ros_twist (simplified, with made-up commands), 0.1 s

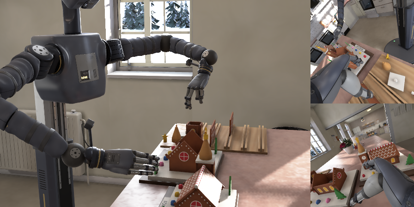R 533 -234 1024, 13 89 -44, 98 -4 20, 96, tips 15 -12 123, 21 106 124, 4 106 125, -13 107 122, -28 104 102. L 446 339 1091, 0 5 -100, 12 99 4, 86, tips 15 4 124, 24 -98 125, 7 -97 125, -10 -40 66, -22 -39 60. Base. Camera 1211 -1238 1480, -51 83 -22, 85 52 -2

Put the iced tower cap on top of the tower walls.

right_twist: {linear: {x: 0.000, y: 0.000, z: 0.000}, angular: {x: 0.00, y: 0.00, z: 0.00}}
right_gripper: {position: 0.096}
right_thumb: {thumb_x: 0.000, thumb_y: 0.000, thumb_z: 0.000}
right_index: {index_x: 0.000, index_y: 0.000, index_z: 0.000}
right_middle: {middle_x: 0.000, middle_y: 0.000, middle_z: 0.000}
right_ring: {ring_x: 0.000, ring_y: 0.000, ring_z: 0.000}
right_little: {little_x: 0.000, little_y: 0.000, little_z: 0.000}
left_twist: {linear: {x: -0.135, y: 0.083, z: -0.174}, angular: {x: -0.05, y: 0.00, z: -1.47}}
left_gripper: {position: 0.086}
left_thumb: {thumb_x: 0.000, thumb_y: 0.000, thumb_z: 0.000}
left_index: {index_x: 0.000, index_y: 0.000, index_z: 0.000}
left_middle: {middle_x: 0.000, middle_y: 0.000, middle_z: 0.000}
left_ring: {ring_x: 0.000, ring_y: 0.000, ring_z: 0.000}
left_little: {little_x: 0.000, little_y: 0.000, little_z: 0.000}
cmd_vel: {linear: {x: 0.000, y: 0.000}, angular: {z: 0.00}}
